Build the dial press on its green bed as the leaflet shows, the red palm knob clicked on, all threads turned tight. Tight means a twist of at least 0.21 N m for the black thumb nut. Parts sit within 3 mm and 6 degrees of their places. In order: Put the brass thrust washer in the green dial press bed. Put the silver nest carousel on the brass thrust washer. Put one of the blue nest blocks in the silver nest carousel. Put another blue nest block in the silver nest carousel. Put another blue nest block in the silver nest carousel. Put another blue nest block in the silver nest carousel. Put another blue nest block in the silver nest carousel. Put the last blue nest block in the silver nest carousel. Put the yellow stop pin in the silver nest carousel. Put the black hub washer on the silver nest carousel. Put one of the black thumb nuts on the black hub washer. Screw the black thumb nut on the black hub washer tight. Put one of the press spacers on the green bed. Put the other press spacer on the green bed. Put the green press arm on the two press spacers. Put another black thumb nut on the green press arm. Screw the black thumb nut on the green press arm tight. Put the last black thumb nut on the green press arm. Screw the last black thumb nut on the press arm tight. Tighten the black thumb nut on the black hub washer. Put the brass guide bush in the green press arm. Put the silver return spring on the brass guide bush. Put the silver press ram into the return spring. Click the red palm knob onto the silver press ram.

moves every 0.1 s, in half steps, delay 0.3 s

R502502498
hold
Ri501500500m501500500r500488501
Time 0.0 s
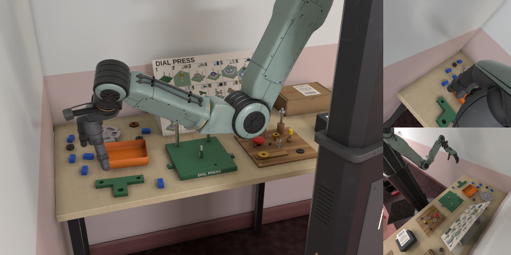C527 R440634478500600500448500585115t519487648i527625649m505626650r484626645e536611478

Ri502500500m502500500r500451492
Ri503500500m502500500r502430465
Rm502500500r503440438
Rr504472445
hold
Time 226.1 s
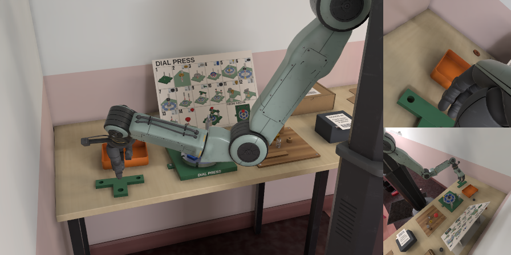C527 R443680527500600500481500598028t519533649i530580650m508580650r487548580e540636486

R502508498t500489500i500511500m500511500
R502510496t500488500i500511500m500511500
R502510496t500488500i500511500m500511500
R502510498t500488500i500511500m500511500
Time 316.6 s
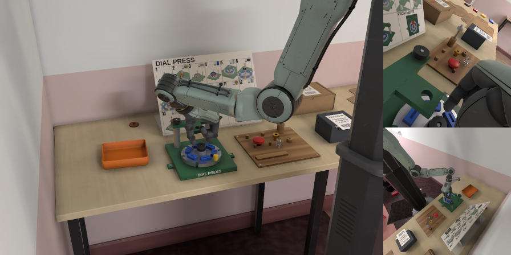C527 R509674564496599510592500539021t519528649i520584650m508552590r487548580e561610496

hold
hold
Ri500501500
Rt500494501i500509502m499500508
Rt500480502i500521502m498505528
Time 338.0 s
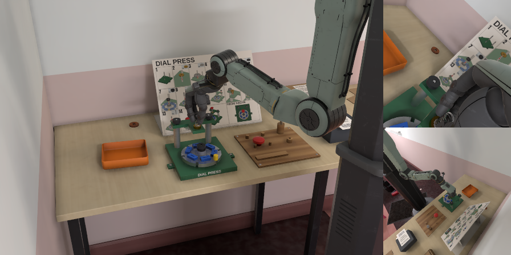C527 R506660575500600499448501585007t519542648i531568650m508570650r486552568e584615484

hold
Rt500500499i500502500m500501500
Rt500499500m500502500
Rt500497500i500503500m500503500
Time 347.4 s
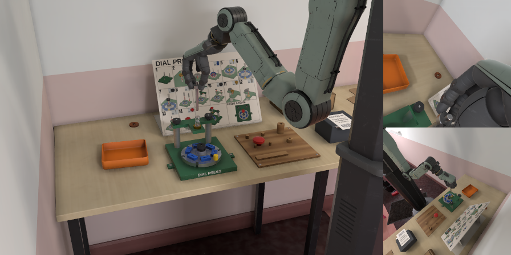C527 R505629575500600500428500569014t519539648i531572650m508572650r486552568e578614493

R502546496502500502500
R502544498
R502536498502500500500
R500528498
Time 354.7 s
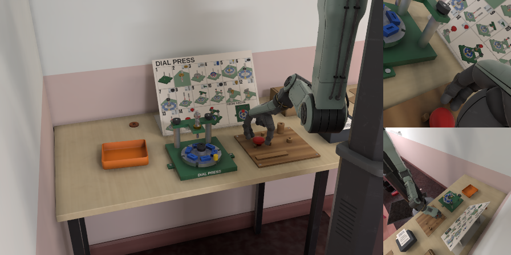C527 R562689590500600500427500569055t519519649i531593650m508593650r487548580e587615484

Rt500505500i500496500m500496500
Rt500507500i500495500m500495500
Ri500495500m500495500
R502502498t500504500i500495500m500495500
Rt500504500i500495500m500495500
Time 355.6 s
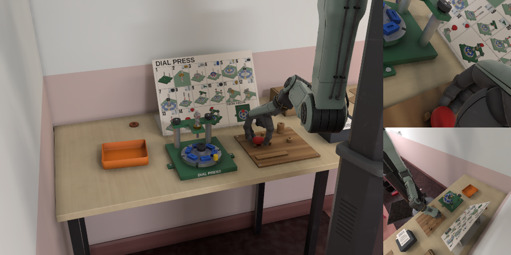C527 R562690590500600500427500569040t519527649i531586650m508586650r487548580e587615485

Rt503530491i498488496m500489495r500500496
R502494496t503532490i498485496m500486495
R502478496t503532490i498484496m499485495r500500497
R492460495r500500497
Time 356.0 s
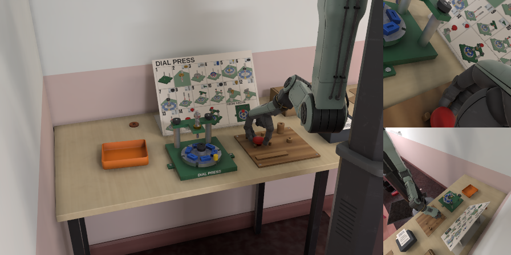C527 R562690590500600500427500569036t519528649i531583650m508583650r487549579e587615485

R475446492t503531490r500500497
R455436486r500501497
R437430480r500501497
R428430478500502502500
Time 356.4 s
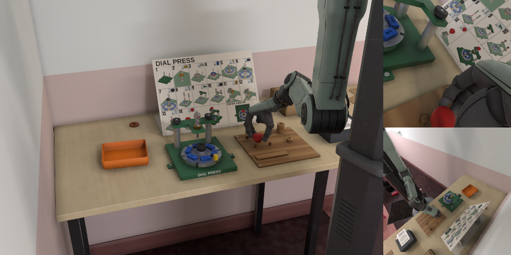C527 R562685589500600500427500569034t520530648i531583650m507583650r487549574e587615483

R424432477r500501497
R422432477
R420436475
R420438477t502531490r500501498
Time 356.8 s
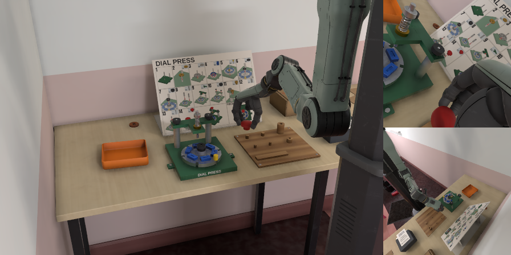C527 R548669586500600500428500569034t520530648i531583650m507583650r487550571e587615479

R418438477
R420442477
R424450477
R432458480
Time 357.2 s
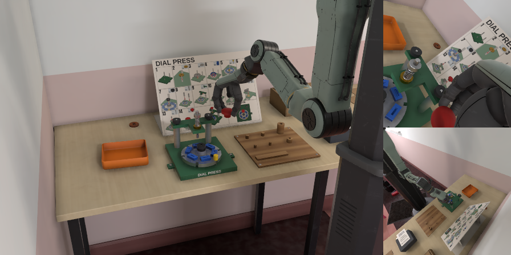C527 R530654582501600500428500569034t519530648i531583650m507583650r487551568e587615481

R445470483
R459482486
R473494490
R485500493
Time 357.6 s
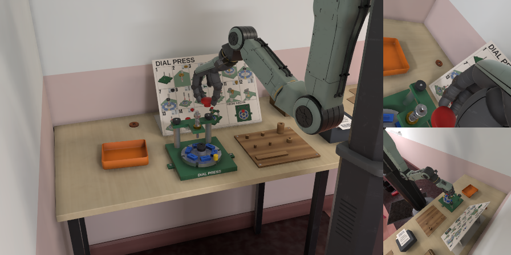C527 R513642577500600500428500569034t519530648i531583650m507583650r487551567e583614487

hold
hold
hold
R502518496
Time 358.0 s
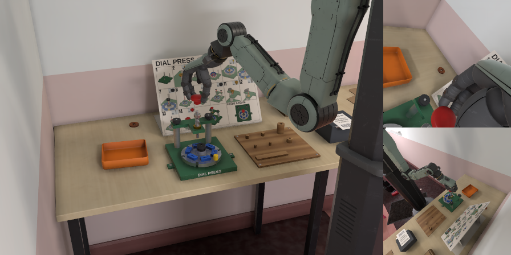C527 R506640575500600500428500569034t519530648i531583650m507583650r487551567e581614489

R505530494
R505530494500500502500
R502524496500500502500
R502518498
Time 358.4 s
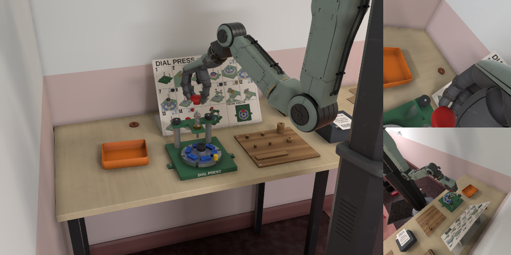C527 R505641575500600500428500569034t519530648i531583650m507583650r487551567e581614489

R502512498
R502508496
R500508496
hold
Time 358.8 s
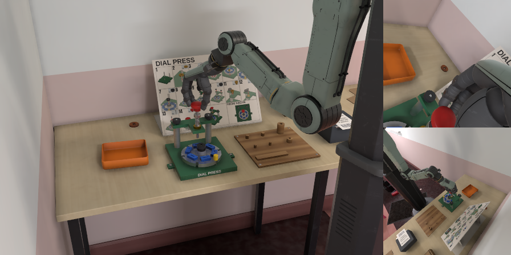C527 R506647575499600500428500569034t519530648i531583650m507583650r487551567e582614487

R502502498
hold
hold
R500508498t504535488i498482495m500482493
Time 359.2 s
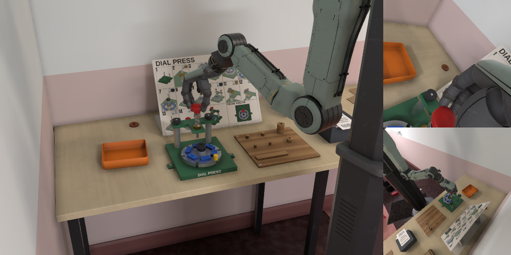C527 R506648575499600500428500569034t519530648i531583650m507583650r487551567e583614487

R500516496t504538486i497480494m500481492
R502520496
R502520498i497480494
R502520498
R502524496
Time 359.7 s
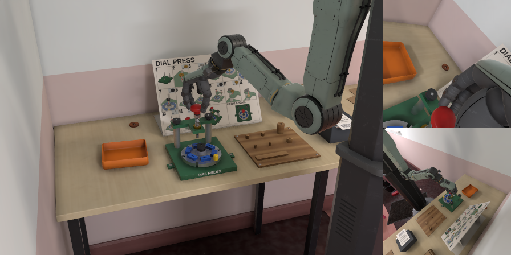C527 R506649575499600500428500569034t519530648i531583650m508583650r487551567e583614486

R502528496
R502530498
R502532498
R502534496
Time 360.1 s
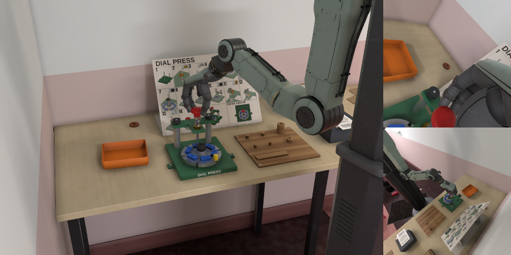C527 R506652575499600500428499569033t519530648i531583650m508583650r487551567e583614486

hold
R502534496
hold
R502534496
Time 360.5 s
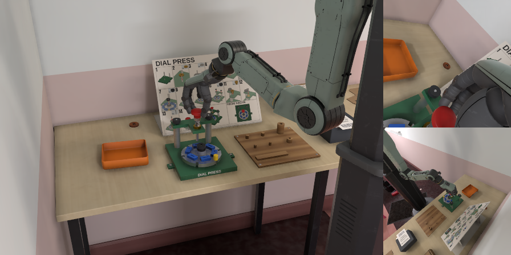C527 R506653575498600501428498569033t519530648i531582650m508582649r487551567e583614486

hold
R502526496
R502518496
R502510498
R502500498
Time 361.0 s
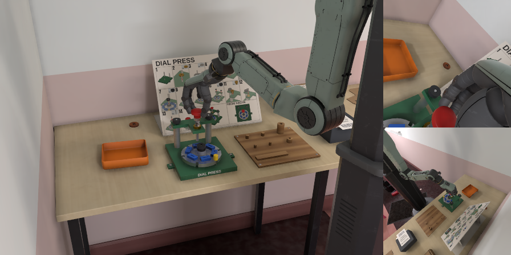C527 R506653575498600501428498569033t518530648i531582649m508582649r487551567e583614486

R502494496
R502492496
R502490498
R502490498
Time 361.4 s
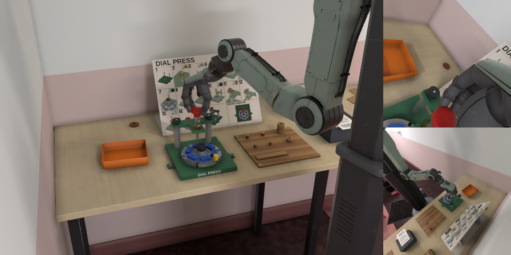C527 R506651575499600500428499569033t518530648i531582650m508582649r487551567e583615486

R502492498
hold
hold
hold
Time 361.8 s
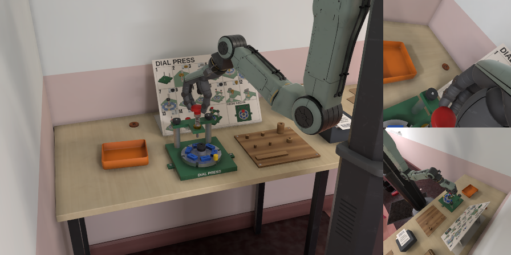C527 R506649575499600500428500569033t518530648i531582650m508582649r487551567e583615486

R500506496
R500510496
hold
hold
hold
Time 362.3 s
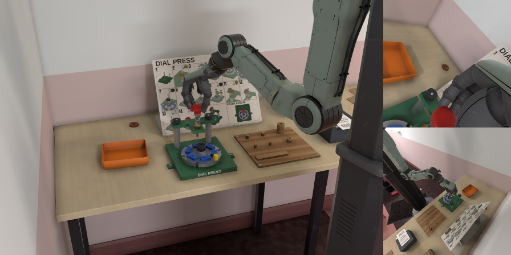C527 R506649575499600500428500569033t518530648i531582650m508583649r487551567e583614486

Rt502521495i499490498m500490497
Rt500501500i500499500m500499500
Rt500499500i500501500m500501500
hold
Rt500500499i500501500m500501500
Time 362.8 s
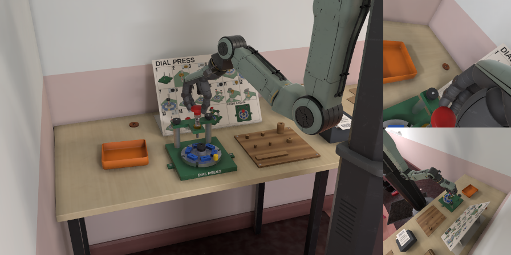C527 R506650575499600500428500569034t518529648i531582650m508583650r487551567e583614486

Ri500501500
Rt500496500i500505500m500505500r500500501
Rt501492501i499509500m500508500r500498506
Rt501494501i499507500
Rt501498500i500502500m500502500r500499506
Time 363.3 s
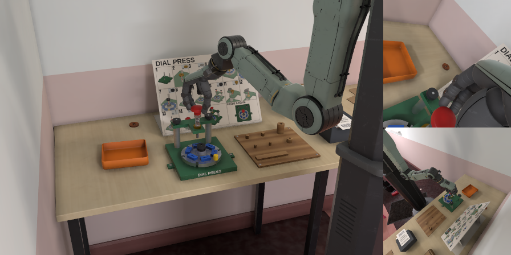C527 R506650575499600500428500569039t518527648i531585650m508585650r487551567e583614486

R502494498r500499507
R502482498
R503466492r500499504
R506452482
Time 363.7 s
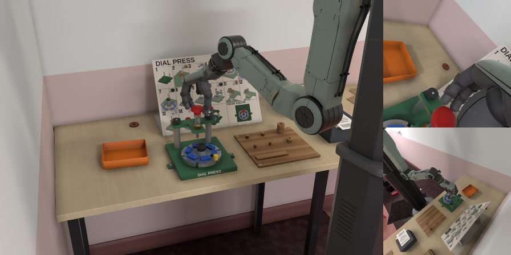C527 R506650575499600500428500569052t519521649i531592650m508592650r487549574e583614486

R511446469r500500501
R514446455
R516450451
R514460457
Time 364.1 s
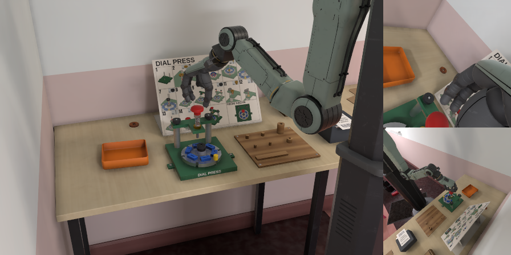C527 R506640573499600500428499569050t519522648i531591650m508591650r487548579e583614487

R511474465
R508488473
R506494482
hold
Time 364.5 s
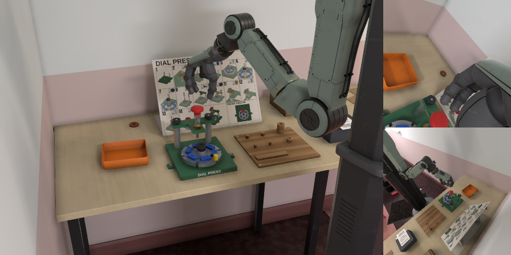C527 R509630563499600500428499569050t519522648i531591650m508591650r487548580e585615483

hold
hold
hold
hold
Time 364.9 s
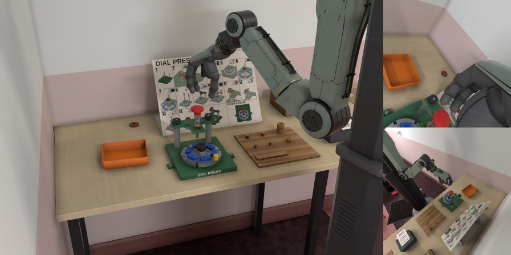C527 R510628561499600500428499569050t519522648i531591650m508591650r487548580e586615482

hold
hold
hold
hold
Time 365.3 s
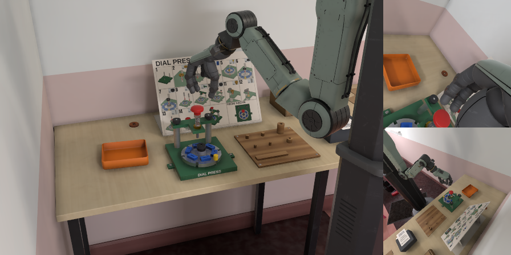C527 R510628561499600500428500569050t519522648i531591650m508591650r487548580e586615482

hold
hold
hold
hold
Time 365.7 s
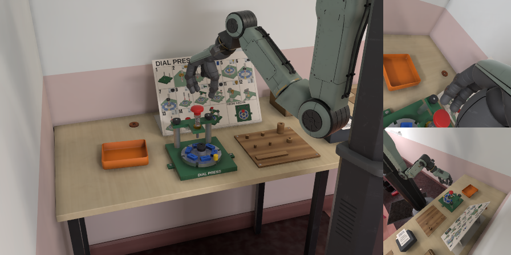C527 R510628561499600500428500569050t519522648i531591650m508591650r487548580e586615482

done
